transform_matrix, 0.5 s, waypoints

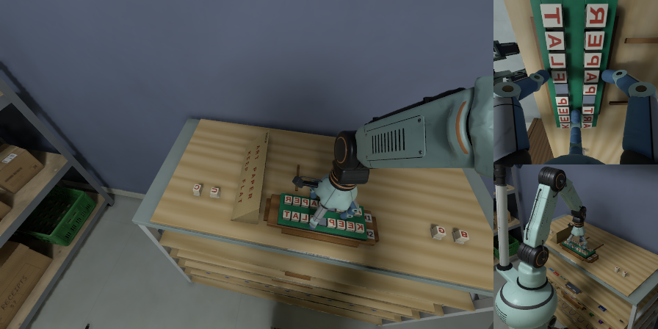R 371 77 926, 1 1 -100, 86 -51 1, 90, tips 0 -53 147, 46 26 147, -46 27 147. Base. Camera 48 225 1489, 61 12 -78, 20 -98 0
matrix: 0.508 0.861 0.010 0.371 0.861 -0.508 0.006 0.077 0.011 0.005 -1.000 0.926; gripper: 0.090; thumb: 0.000 -0.053 0.147; index: 0.046 0.026 0.147; middle: -0.046 0.027 0.147
base: 0.000 0.000 0.000

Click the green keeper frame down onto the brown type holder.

matrix: 0.501 0.865 0.012 0.372 0.866 -0.501 -0.002 0.078 0.004 0.012 -1.000 0.920; thumb: 0.000 -0.054 0.147
